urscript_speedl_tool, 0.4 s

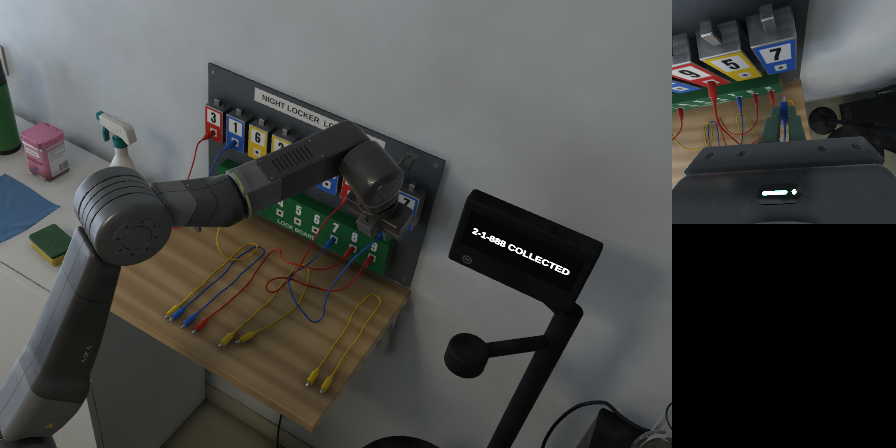R 183 779 908, 25 87 43, 81 6 -58, 10. Base. Camera 1858, 8 65 76, 99 -12 0

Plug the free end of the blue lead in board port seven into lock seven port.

speedl(in_tool([0.047, 0.005, 0.039, 0.01, 0.05, -0.14]), a=5)
rq_move(255)
set_base([0.000, 0.000, 0.000])
